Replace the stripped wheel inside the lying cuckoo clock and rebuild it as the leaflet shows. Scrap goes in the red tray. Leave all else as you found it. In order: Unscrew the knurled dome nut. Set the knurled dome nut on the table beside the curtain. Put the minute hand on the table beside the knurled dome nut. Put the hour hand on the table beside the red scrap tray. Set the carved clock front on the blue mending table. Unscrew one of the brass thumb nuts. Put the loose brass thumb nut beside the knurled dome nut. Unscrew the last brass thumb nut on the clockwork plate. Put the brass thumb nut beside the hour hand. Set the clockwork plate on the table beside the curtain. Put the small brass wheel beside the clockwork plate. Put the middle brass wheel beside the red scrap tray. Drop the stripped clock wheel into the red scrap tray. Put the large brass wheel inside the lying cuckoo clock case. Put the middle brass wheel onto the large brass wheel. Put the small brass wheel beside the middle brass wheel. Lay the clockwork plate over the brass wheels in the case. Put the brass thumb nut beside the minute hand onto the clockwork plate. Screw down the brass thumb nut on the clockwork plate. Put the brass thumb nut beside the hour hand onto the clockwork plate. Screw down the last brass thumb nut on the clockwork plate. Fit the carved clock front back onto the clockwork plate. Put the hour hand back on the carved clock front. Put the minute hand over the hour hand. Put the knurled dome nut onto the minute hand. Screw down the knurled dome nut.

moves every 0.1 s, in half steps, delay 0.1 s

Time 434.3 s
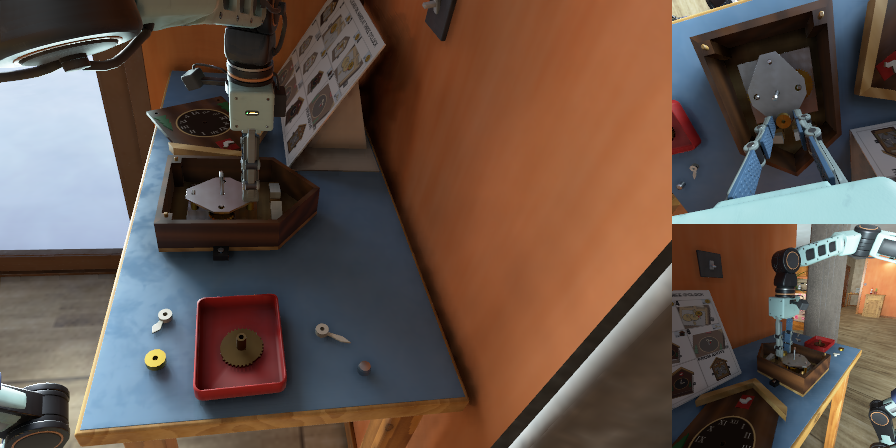C542 R478618405500600500461500592034e459524322

R500500500499390502500
R500502500499390502500e507522496
R500502500500390500500e508524494
R500500500500390500500
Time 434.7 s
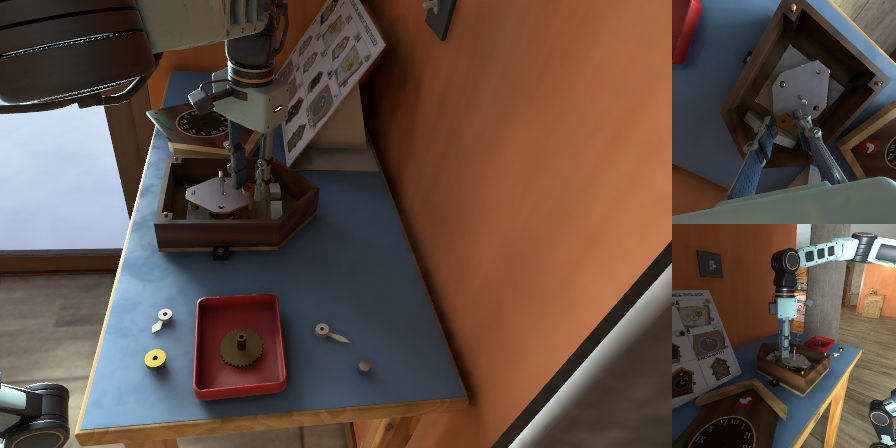C542 R478618406500600500406500533034e461529321

R500500500500390500500e505518495
R499500502500390500500
R500500500500390500500e505518497
R500500500500392500500
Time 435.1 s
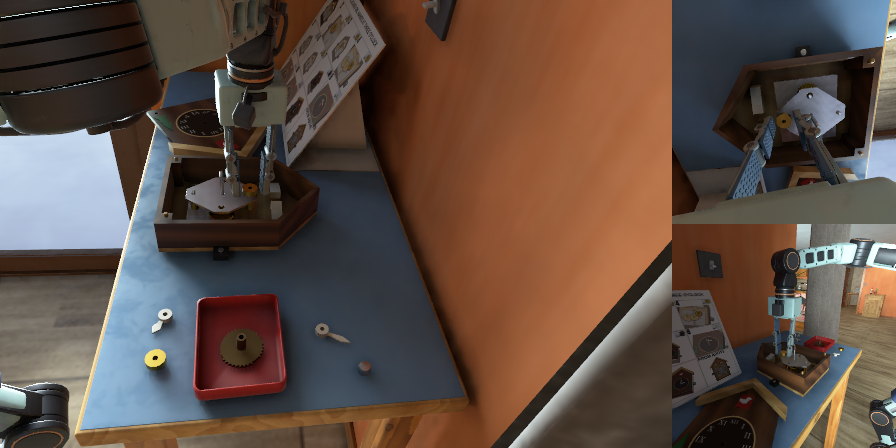C542 R478618406500600500412500452034e462533320

R502500501500392500500e504518499
R500500500500390500500
R500500500500390500500e503514497
R500500500500390500500
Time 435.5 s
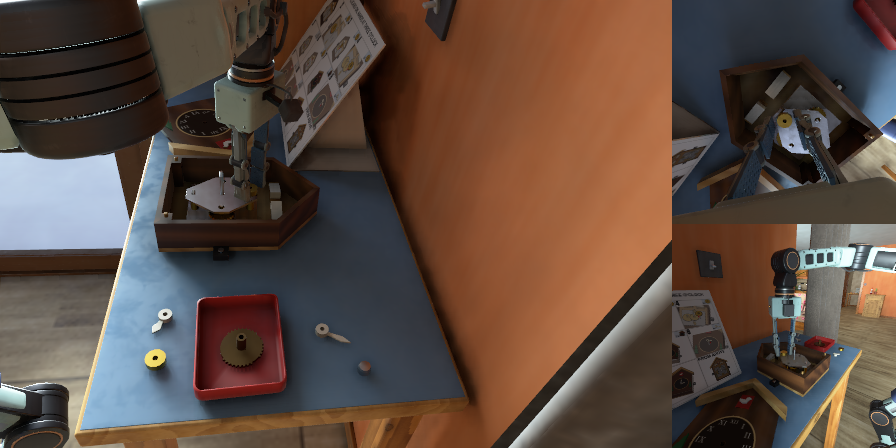C542 R478618405500600500476500403034e463536319

R500502500500390500500e503518495
R500500500500392500500
R500500500500412500500
R500500500500442500466e502510501
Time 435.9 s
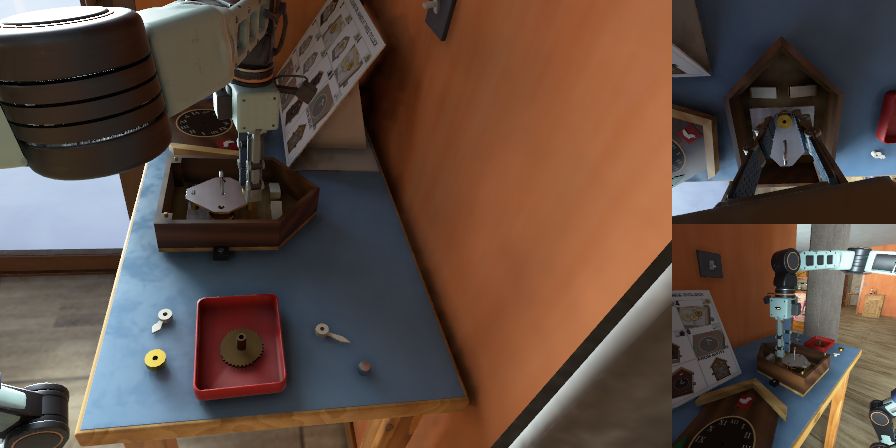C542 R478618406500600500550500413034e463538319

R500500500500490500500
R500500500500538500500
R500500500500576500500e498490499
R499500502500600500500
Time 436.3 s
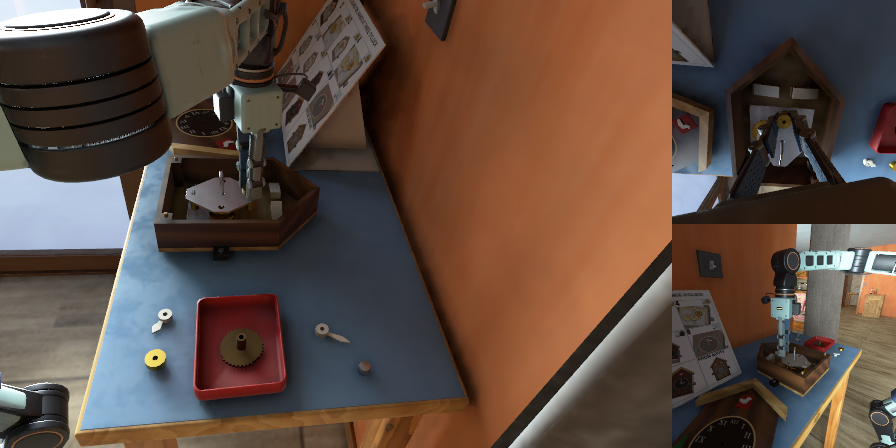C542 R479618405500600500532500405023e463538319

R499500502500610500500e497488503
R499500502500610500500
R499500502500610500500e498488501
R499500502501610498500
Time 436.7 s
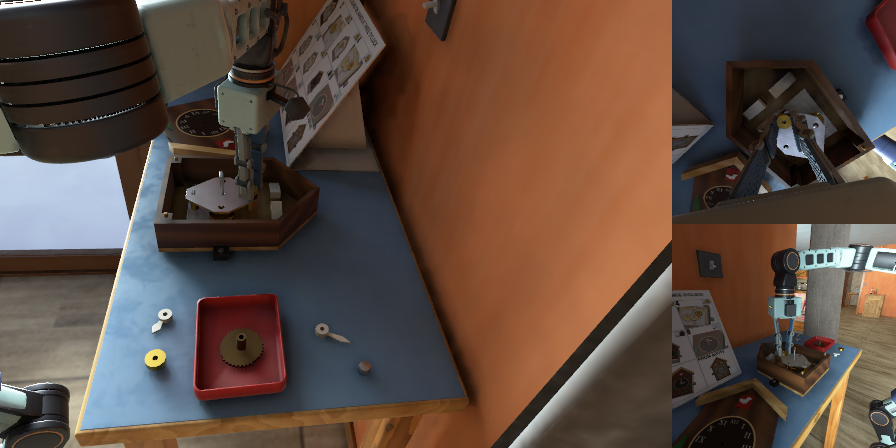C542 R479618405500600500461500408022e463536319

R499500502501610498500e497486503
R499500502500610500500
R499500504500608500500e496488507
R499500504500610500500
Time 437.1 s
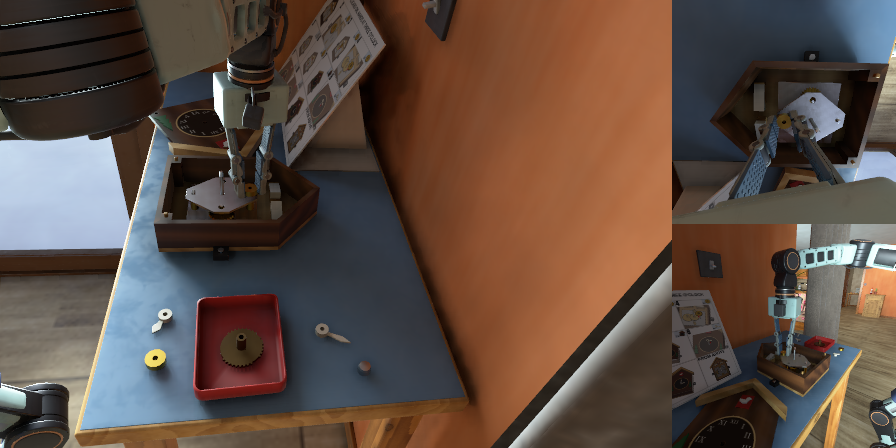C542 R478618405500600500403500477022e462532320

R499500504501610498500e495482505
R499500504501610498500
R501500502501610498500e495482505
R501500502501610498500
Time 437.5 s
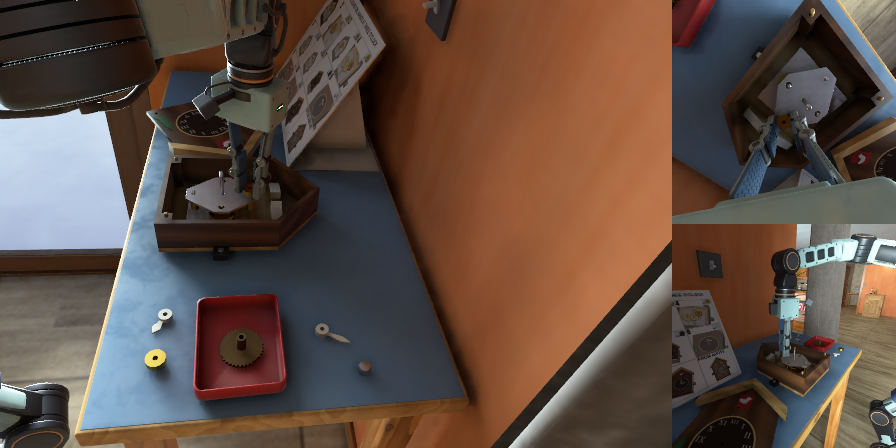C542 R478619405500600500418500557022e461528322

R501500502501610498500e492480506
R501500502501608498500
R501500502501612498500e492478508
R501500502501610498500
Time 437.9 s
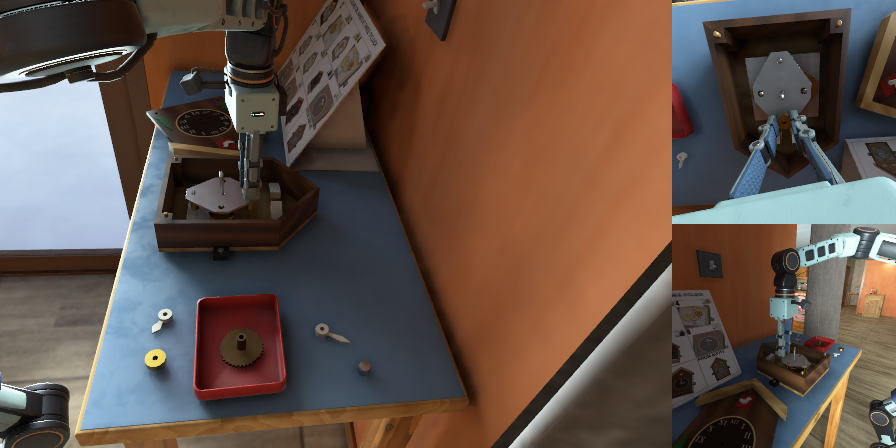C542 R478619405499600500487500599022e459523323

R501500502501610498500e489476511
R501500502499610498500
R502498501499610498500e488476513
R502498501501606498500
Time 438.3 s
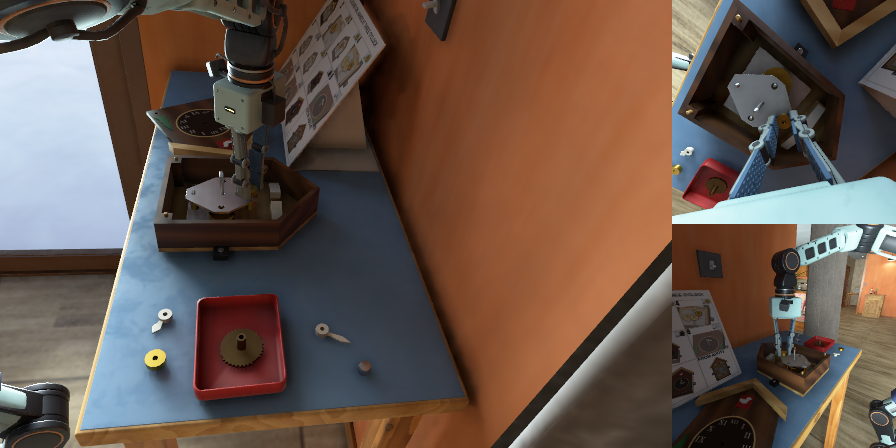C542 R478619405500600500565500576022e457518326

R502498501501588498500
R500498500500560500515e492486508
R500498500500510500512
R500500500501462498500
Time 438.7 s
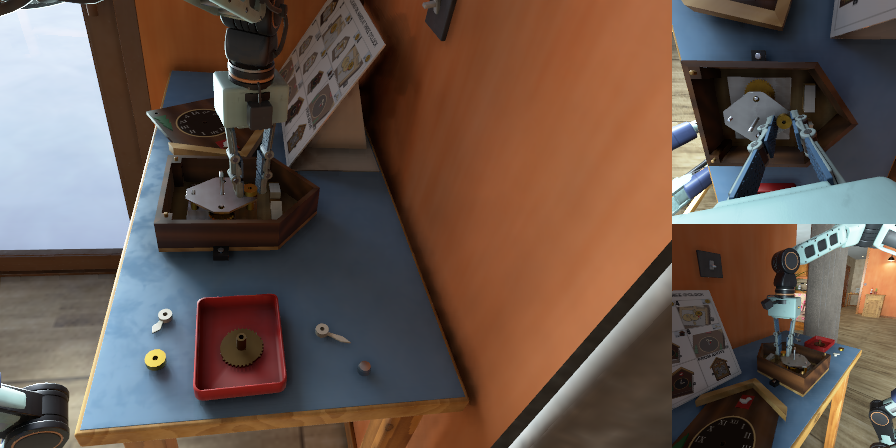C542 R478618406499600500590500543035e455515327

R500502500500424500500e511520490
R500502500498402499500
R501500498500392500500e514526487
R500500500500390500500
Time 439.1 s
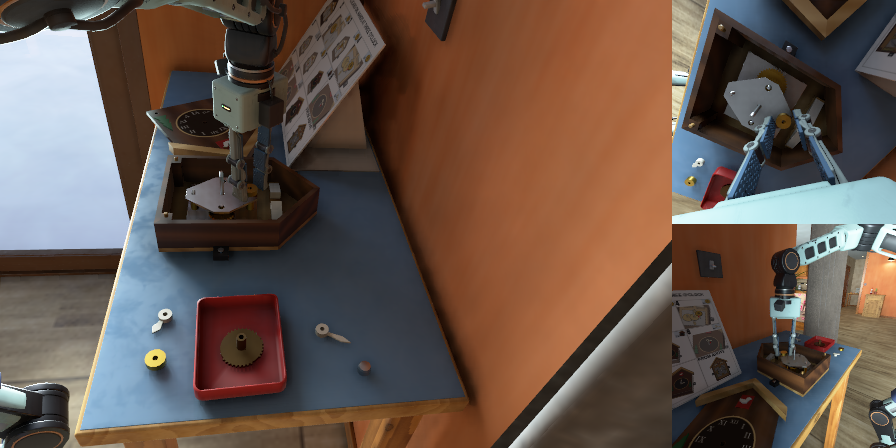C542 R478618406500600500543500590034e457519325

R501502498500390500500e513528489
R499500502500388500500
R500500500499390502500e510526492
R500500500499390502500
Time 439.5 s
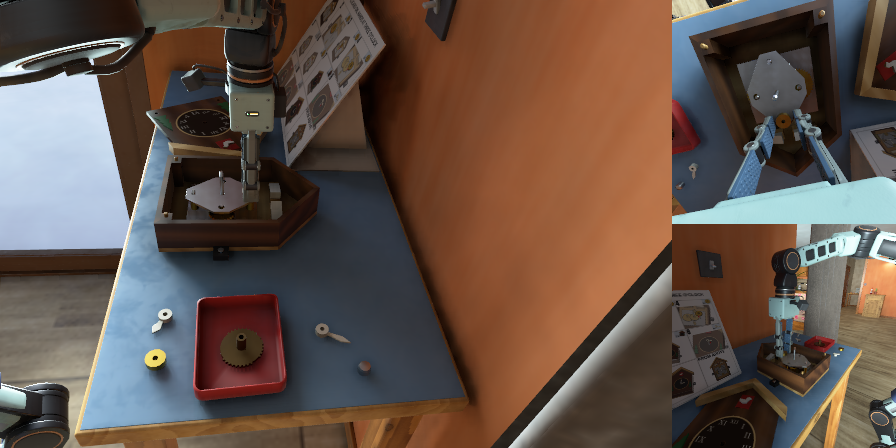C542 R478618406500600500461500592034e460525322

R500502500500390500500e508522492
R500500500500390500500
R500500500500392500500e507522496
R500500500500390500500
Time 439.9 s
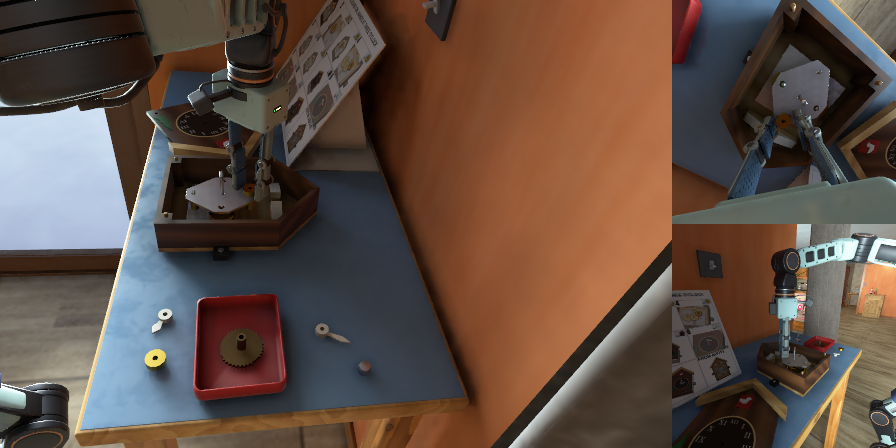C542 R478618406500600500406500534034e461529321

R501502498500388500500e505520495
R500500500500390500500
R500500500500390500500e505520495
R499500502500390500500
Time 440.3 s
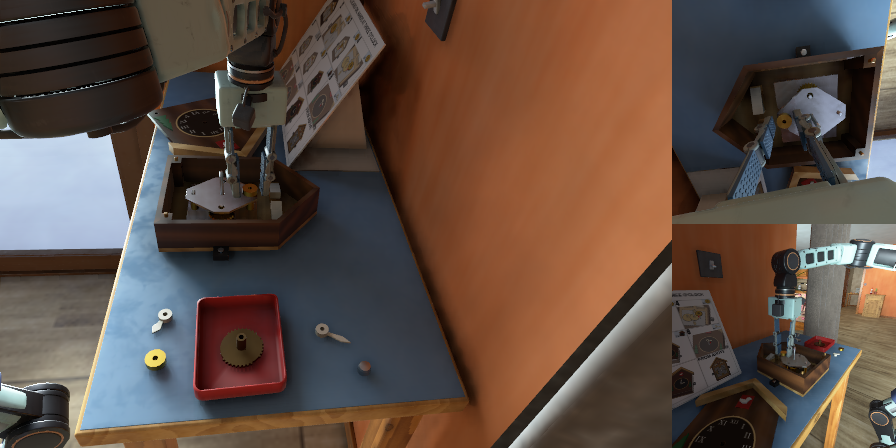C542 R478618405500600500412500452034e462533320

R500502500500390500500e504516499
R500500500500390500500
R500500500500390500500e503516497
R500500500500390500500
